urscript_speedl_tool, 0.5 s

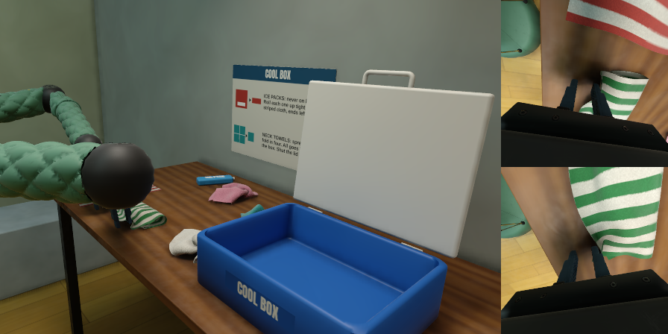R -384 495 1085, 10 99 8, 75 -13 65, 27. L -502 495 1221, 10 99 9, 75 -13 65, 27. Camera 525, 1 27 96, 100 -3 0

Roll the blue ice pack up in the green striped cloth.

speedl(in_tool([0.007, -0.009, -0.049, 0.20, 0.00, -0.02]), a=5) # right
rq_move(156) # right
speedl(in_tool([0.019, -0.015, -0.049, 0.22, -0.01, 0.00]), a=5) # left
rq_move(182) # left
